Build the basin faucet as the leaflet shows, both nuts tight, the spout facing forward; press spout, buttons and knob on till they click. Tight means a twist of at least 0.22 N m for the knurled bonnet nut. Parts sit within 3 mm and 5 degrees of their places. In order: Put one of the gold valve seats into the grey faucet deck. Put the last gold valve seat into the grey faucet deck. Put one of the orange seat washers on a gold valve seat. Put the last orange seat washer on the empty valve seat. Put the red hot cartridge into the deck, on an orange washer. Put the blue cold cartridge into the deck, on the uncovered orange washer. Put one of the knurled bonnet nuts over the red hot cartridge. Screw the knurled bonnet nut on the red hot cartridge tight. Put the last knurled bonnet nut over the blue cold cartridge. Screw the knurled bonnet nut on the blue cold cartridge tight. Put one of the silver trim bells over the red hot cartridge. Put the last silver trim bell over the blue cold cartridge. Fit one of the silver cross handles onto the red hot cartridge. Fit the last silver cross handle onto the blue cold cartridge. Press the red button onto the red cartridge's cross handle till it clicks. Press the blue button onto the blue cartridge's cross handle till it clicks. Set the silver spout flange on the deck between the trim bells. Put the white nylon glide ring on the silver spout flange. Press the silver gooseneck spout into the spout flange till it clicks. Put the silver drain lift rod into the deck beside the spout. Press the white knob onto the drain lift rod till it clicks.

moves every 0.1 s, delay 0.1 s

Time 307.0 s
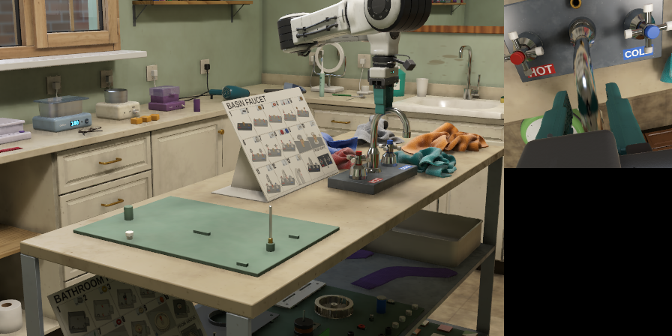C513 R595581768502600500559499581036e529523717

R492477496
R483480493500501500500e483487491
R472486487500502500500
R462492481500503500500
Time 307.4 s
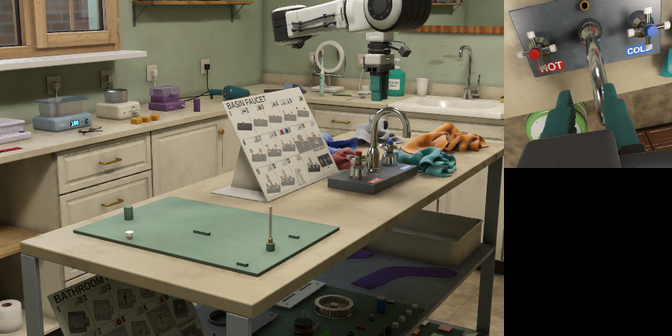C513 R590572766503600500560498580025e525518716

R457497477500505500500
R455500474499506500500
R456502471499506500500e465499462
R457504470500506500500
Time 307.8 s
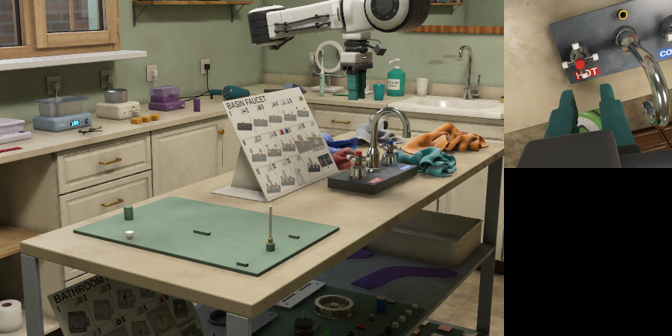C513 R571571756503600500565498576025e510518703

R458506468500506501500
R459507467499507501500
R460507466499507500500
R461508465500506500500e478501450
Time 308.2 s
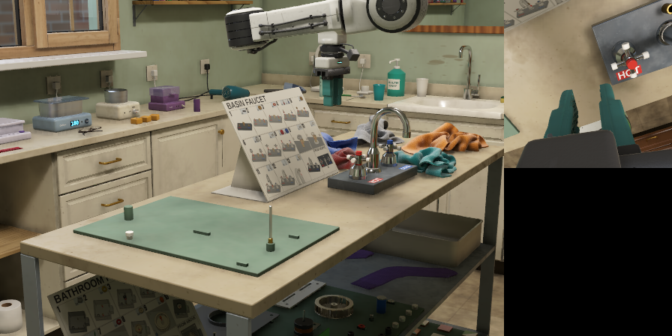C513 R553574742502600500573499569025e496519684

R462509464500506501500e480499448
R464508463500507501500e485501449
R466509461499507500500e488503447
R467509460500506500500e491500444
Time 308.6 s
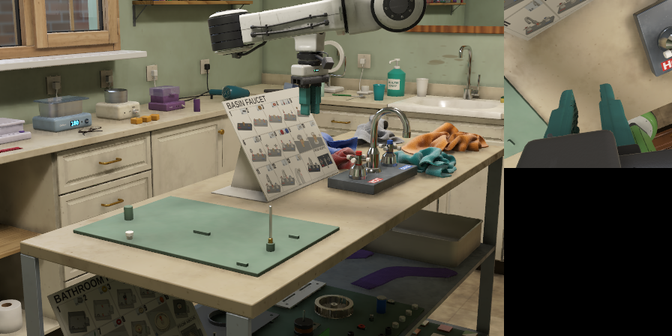C513 R536578726502600500579499561025e488520662

R469509459500506500500
R470509458500506501500
R472510456499507501500
R474510455499507500500e506497443
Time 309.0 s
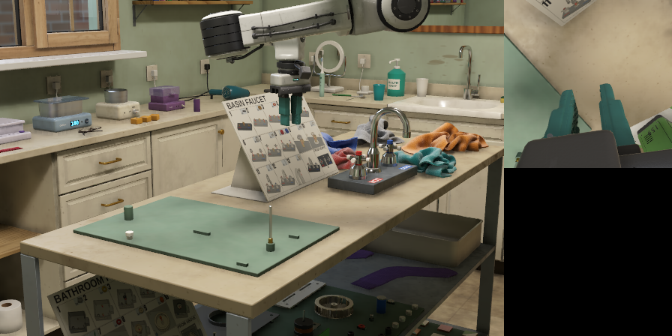C513 R523582707501600500585499553025e486520636

R475510455500506500500e510495442
R477510453500506500500e514494441
R480509452500507501500
R482509452500506501500
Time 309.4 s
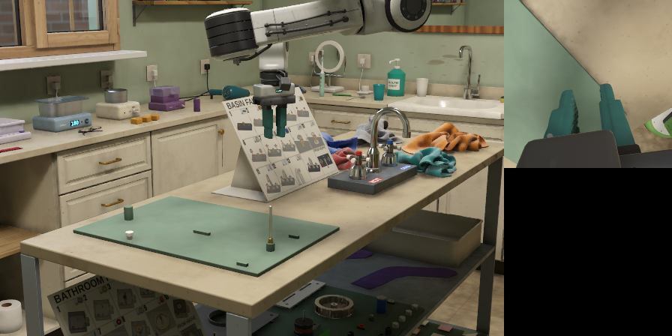C513 R512587687502600500589499545025e490519611

R485509451500506500500
R486509450500506500500
R489509449500507500500e538504449
R492509448499507500500e542505450
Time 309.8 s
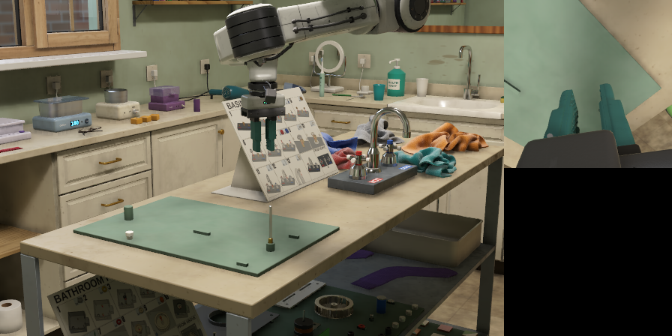C513 R506591666501600500593499536025e502517587

R495509448500506501500e547508456
R498509448500506501500e551508458
R501509448500507500500e550501464
R503509449500507500500e553500467
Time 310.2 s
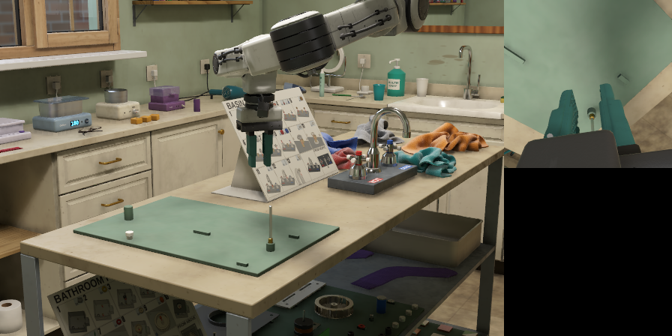C513 R504595643501600500596499526025e522521566

R507510449499506500500e557506471
R510512452499506500500
R511513459500505501500
R511515467500504501500
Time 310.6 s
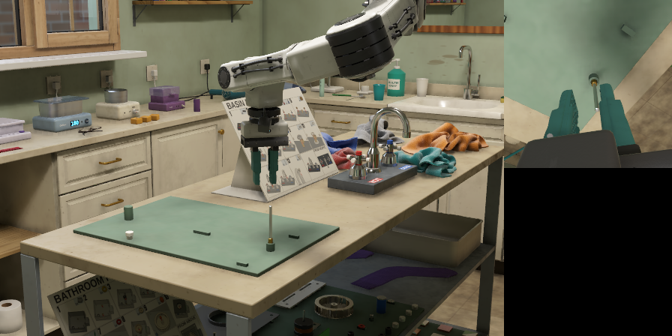C513 R507600622501600500599499517025e546521554

R508515479
R504513490500501500500
R502508496
hold
